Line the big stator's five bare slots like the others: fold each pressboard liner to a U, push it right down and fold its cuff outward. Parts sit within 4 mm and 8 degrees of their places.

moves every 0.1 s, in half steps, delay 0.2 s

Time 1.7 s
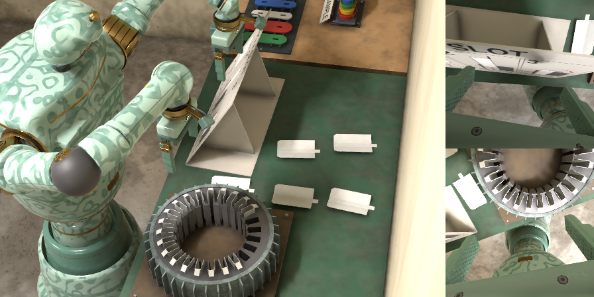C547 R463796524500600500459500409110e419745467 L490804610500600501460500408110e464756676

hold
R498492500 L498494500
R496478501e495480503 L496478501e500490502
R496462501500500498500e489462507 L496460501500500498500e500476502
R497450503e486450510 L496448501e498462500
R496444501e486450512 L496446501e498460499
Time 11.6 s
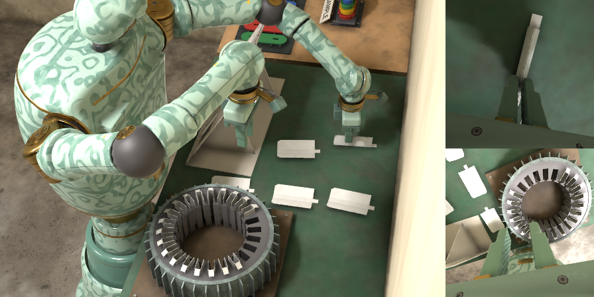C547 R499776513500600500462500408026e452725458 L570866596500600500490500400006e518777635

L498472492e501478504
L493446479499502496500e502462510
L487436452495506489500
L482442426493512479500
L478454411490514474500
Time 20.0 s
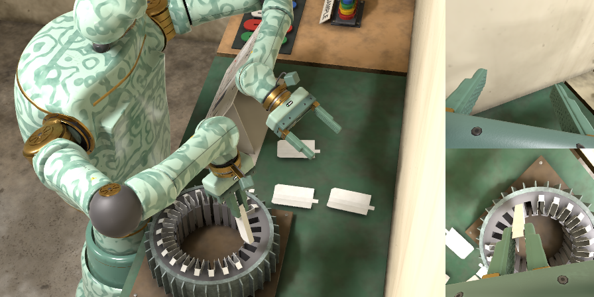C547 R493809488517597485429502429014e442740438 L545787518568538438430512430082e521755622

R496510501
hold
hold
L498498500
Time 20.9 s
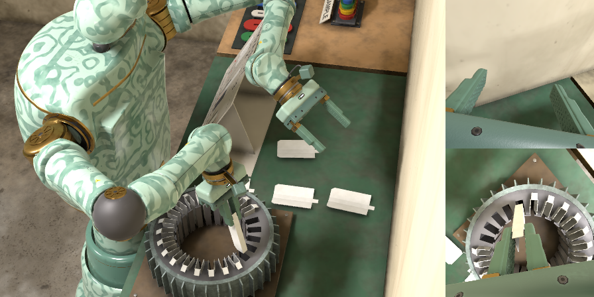C547 R490815487517597483430500429014e443743438 L549787520567545442431510428082e521751624

R498514500
R500510498502500502500
R507506492510500508500
R514504489516500517500
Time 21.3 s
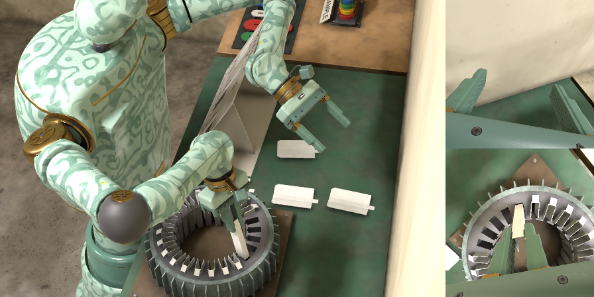C547 R491820487518597482429500429014e445745439 L549787521567545442431510428082e521751624

R517506484519500520500
R517510482521500522500
R512506487516500515500
R505502495
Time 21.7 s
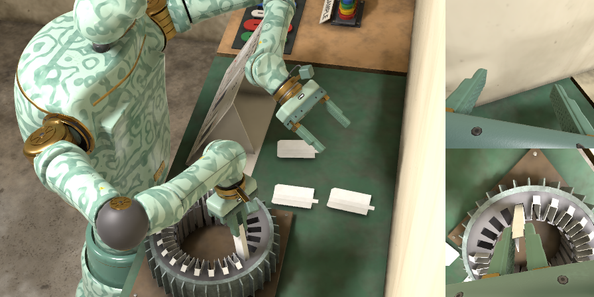C547 R493821485509599490429499429014e444748437 L549787520567545442431510428082e521751624

hold
hold
R498522500
R500546500
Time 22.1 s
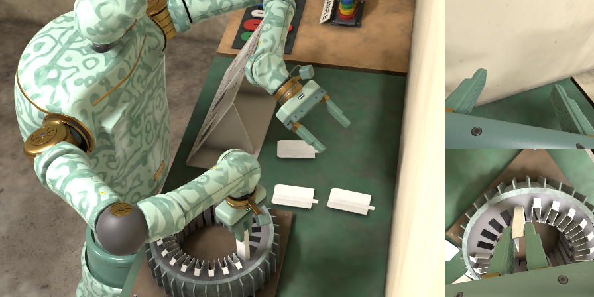C547 R495823483501600499429500429014e443750436 L549787520567545442431510428082e521751624

R500564500
R500568500
R498552500
R498528500502500500508
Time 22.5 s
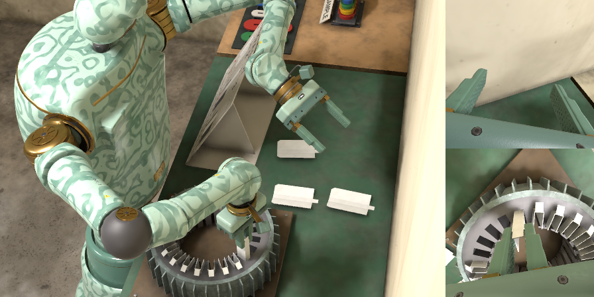C547 R495829483501600499429499429014e445755436 L549787520567545442431510428082e521751624

R500510500
R500502500500500500500
hold
hold
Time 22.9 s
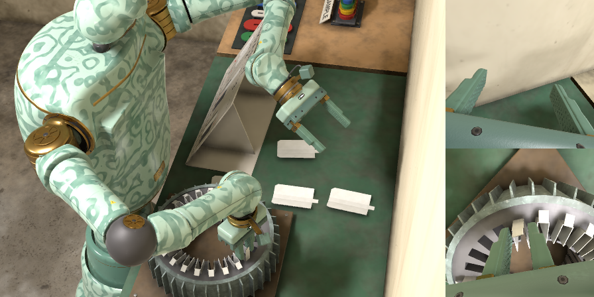C547 R495839483501600499429500429022e446759436 L549787520567545442431510428082e521751624

hold
R492486508
R487474513502500502500
R488478511
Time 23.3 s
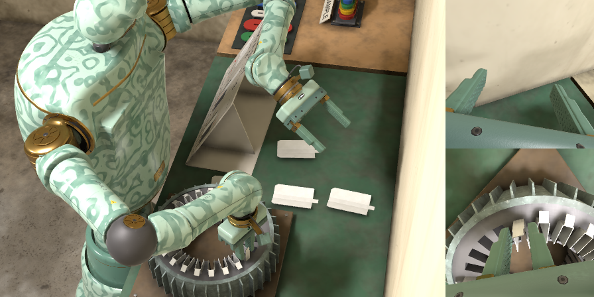C547 R495839483500600499429500429022e446759437 L549787520567545442431510428082e521751624

R495490505
R498496502
hold
R498498500500498500484
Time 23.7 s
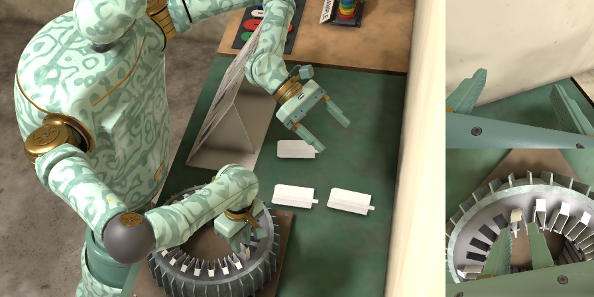C547 R494835485500600500429500429022e445757436 L549787520567545442431510428082e521751624

hold
R498500500500500500500
hold
R500502500 L500504502502500502500
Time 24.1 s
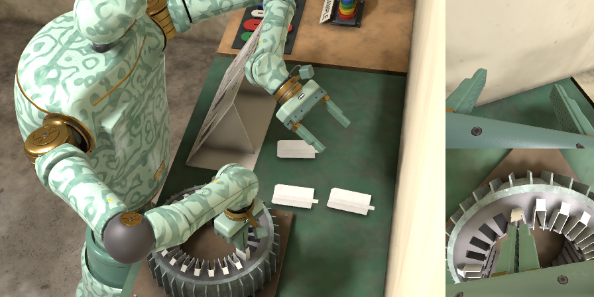C547 R493835485500600500430500429002e445757436 L549787520567545442431510428082e521751624

R498514500 L508526510506498507500
R498524502 L514552517507494515500
R498524502 L517570523511490524500e502510500
R500516500 L518576525514488528500e502506491
L514572526515486530500e502502489
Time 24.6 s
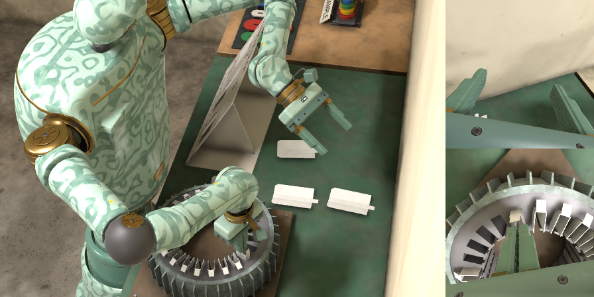C547 R493837485500600500430500429002e446759437 L550791522566549444432509427082e521753624

L511568524515486531500
R502498498 L511564522515486531500
R503492495 L509564521517486531500
R513490485 L509560521517486531500
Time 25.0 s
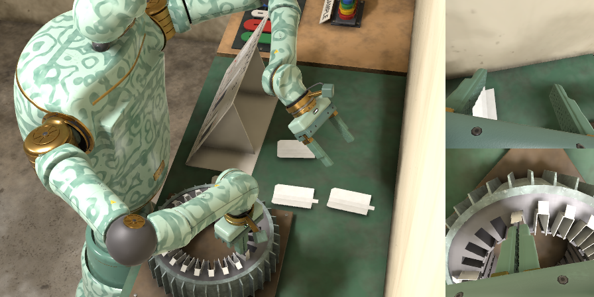C547 R493839485500600500430500429002e446759437 L553806527559567455437503422082e521754622

R523492476 L507554521515486531500
R525500476 L505556521515488531500
R522506479 L507556523515488530500
R513510485 L507558523515486530500
